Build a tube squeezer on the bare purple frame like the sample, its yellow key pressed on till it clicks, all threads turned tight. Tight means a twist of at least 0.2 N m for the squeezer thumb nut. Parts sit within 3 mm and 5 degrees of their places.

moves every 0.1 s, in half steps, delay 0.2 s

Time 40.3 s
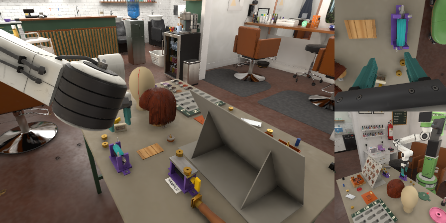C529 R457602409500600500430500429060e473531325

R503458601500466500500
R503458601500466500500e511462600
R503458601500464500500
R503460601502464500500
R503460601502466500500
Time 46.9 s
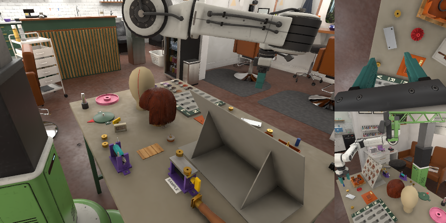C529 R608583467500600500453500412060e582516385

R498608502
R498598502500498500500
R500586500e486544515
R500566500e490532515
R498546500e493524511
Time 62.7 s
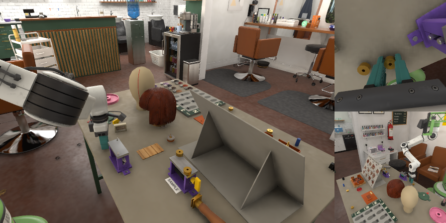C529 R435635416500600500525500403024e448541338

R500466500500494500500
R500438500500490500500e516454498
R500416500500488500500e521440496
R504408496500478500500e521432492
R511412491498464500500
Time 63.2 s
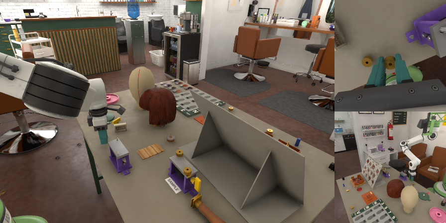C529 R435625416500600500530500405024e450537337

R526428481498446502500
R540450470500424502500
R550470463500412502500
R553484462500410500500e503444474
R548490465500418500500e501452476
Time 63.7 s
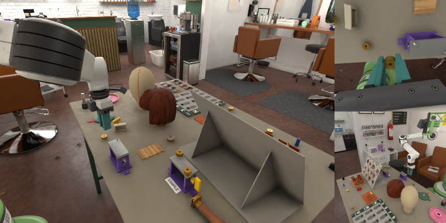C529 R442607411500600500572500430024e454518333

R540494470500432500500e500464484
R531498477500450500500
R520504486500466500500
R509506493500480500500
hold
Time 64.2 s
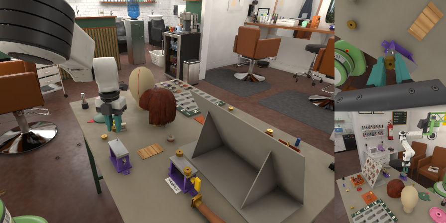C529 R452605404500600500598500482024e454506327

hold
R500498500
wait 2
R500512500
R500526500
R500530500
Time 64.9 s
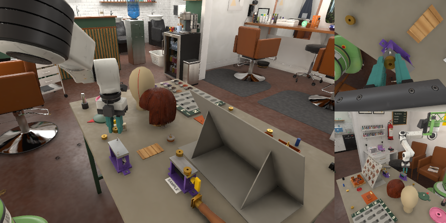C529 R454606403500600500600500491024e454506327

R500526500
R498520500
R500512500
R500506500
hold
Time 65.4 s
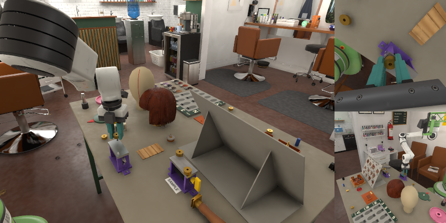C529 R454613402500600500600500491024e454511327

hold
R502504500
R502502500
R502500502
hold
R498498502
hold
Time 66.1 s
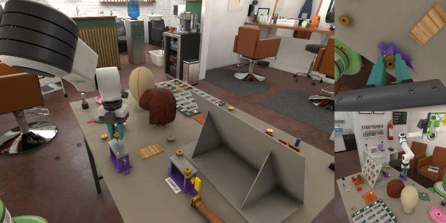C529 R454613403500600500600500491024e454512328

R498498498
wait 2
R500500498
hold
R502500500
hold
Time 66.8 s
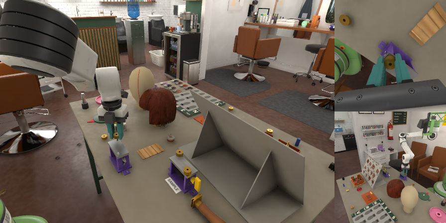C529 R454613403500600500600500491024e454512327

R498502500
R498502500
R498502500
hold
hold
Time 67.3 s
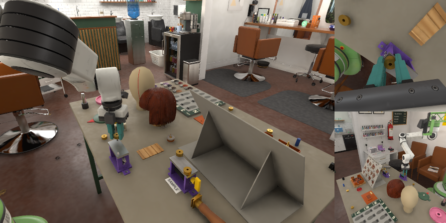C529 R454613403500600500600500491024e454512327

hold
R500502500
R500506500500502500500
R500506500500512500500
R498504498500532500500e498510498
R498500500500568500500
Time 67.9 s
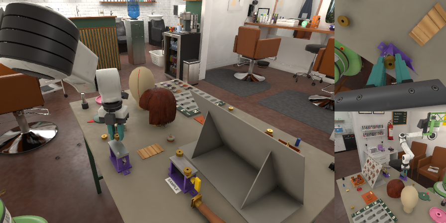C529 R454614403500600500600500490024e454513328

R498502500500602500500
R498502500500618500500e490544479
R498500500500622500500
R498500500500622500500e488544483
R498500500500622500500
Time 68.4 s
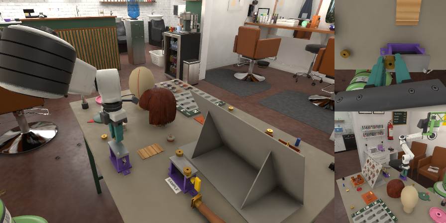C529 R454614403500600500562500422024e453520324

R498500500500622500500
R498500500500624500500e481550486
R498500500500624500500
R498500500500622498500
R498500500500622498500e475554489
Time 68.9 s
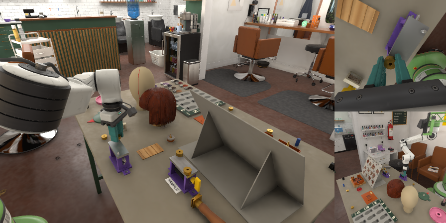C529 R454614403500600500456500410024e449532320

R498500500502622500500
R498500500502622500500
R498500500500622498500e470556499
R498500500500624500500
R498500500500624500500
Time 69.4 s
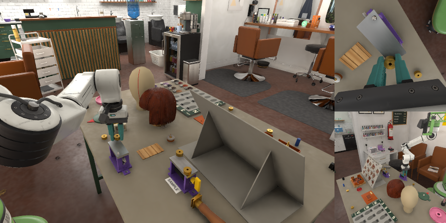C529 R454614403500600500400500500024e442547318

R498500500500622498500e461558508
R498500500500622498500
R498500500500622500500e456558515
R498500500500622500500
R498500500500622500500e451556525
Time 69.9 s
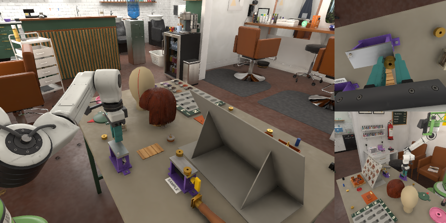C529 R454614403500600500456500590024e432562320

R498500500500624498500
R498500500500624498500e450550531
R498500500502614500500
R498500500502572500500
R498500500500528500500
